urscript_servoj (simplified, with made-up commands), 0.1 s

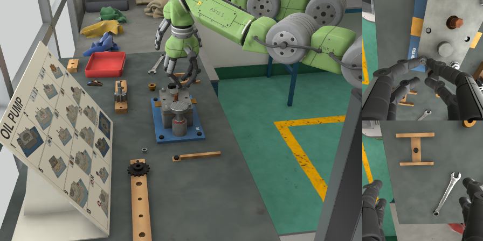R joints 33 -13 91 34 122 145 89, 445 -432 111, 0 0 -100, 100 1 0, 126, tips 18 -74 147, 18 74 146, -18 74 147, -18 -75 147. L joints -43 14 67 24 48 -126 -81, 464 -179 92, 1 -9 -100, 98 19 0, 10, tips 18 13 147, 18 -12 147, -18 -12 146, -18 12 147. Torso joints 824. Base. Camera 584 834 606, -10 -84 -54, -99 12 -2
right: servoj([0.5710, -0.2281, 1.5857, 0.5890, 2.1260, 2.5373, 1.5472])
right: rq_move(0)
right: set_thumb([0.018, -0.074, 0.147])
right: set_index([0.018, 0.074, 0.146])
right: set_middle([-0.018, 0.074, 0.147])
right: set_ring([-0.018, -0.075, 0.147])
left: servoj([-0.7483, 0.2441, 1.1732, 0.4254, 0.8404, -2.2044, -1.4127])
left: rq_move(236)
left: set_thumb([0.018, 0.013, 0.147])
left: set_index([0.018, -0.012, 0.147])
left: set_middle([-0.018, -0.012, 0.146])
left: set_ring([-0.018, 0.012, 0.147])
set_torso([0.824])
set_base([0.000, 0.000, 0.0000])

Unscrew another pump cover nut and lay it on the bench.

right: set_thumb([0.018, -0.074, 0.146])
right: set_index([0.018, 0.074, 0.147])
right: set_ring([-0.018, -0.074, 0.147])
left: servoj([-0.7428, 0.2603, 1.1227, 0.4763, 0.9290, -2.2894, -1.8658])
left: rq_move(241)
left: set_thumb([0.018, 0.010, 0.146])
left: set_index([0.018, -0.010, 0.147])
left: set_middle([-0.018, -0.010, 0.146])
left: set_ring([-0.018, 0.009, 0.147])
set_base([0.000, 0.000, -0.0001])
